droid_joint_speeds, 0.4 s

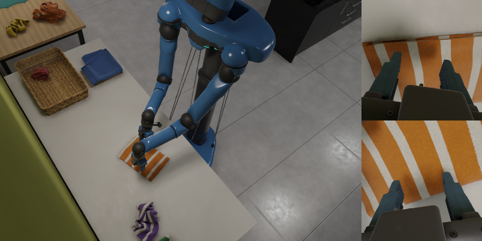R joints -28 3 98 -1 -83 36, 472 -15 875, 27 12 -95, -12 -98 -16, 58. L joints -14 31 59 3 -90 6, 597 73 872, -1 -4 -100, -14 -99 4, 57. Torso joints 762. Base. Camera 1088 695 2554, -45 -33 -83, -68 73 8

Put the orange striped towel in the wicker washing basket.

[-0.34, -0.02, -0.16, -0.32, 0.19, -0.21, 0.38, -0.15, 0.22, -0.56, -0.06, 0.22, 0.72, 0.36, 0.000, 0.000, 0.000, 0.000]
